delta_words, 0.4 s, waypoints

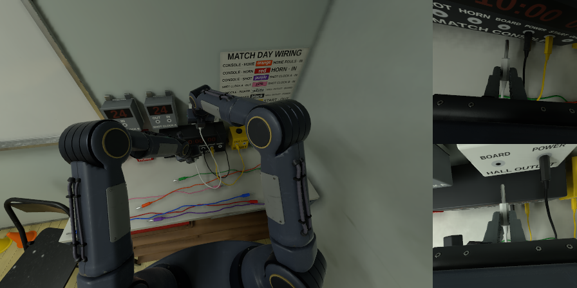R -77 476 572, -13 90 41, 99 7 15, 13. L -113 646 516, 18 87 46, 95 -28 16, 13. Base. Camera 726, 0 72 69, 100 0 0

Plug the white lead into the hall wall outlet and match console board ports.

R left 5 down 3 away 19 tipaway 0 close 13 L left 3 down 22 away 10 tipaway 0 close 13 B500500500
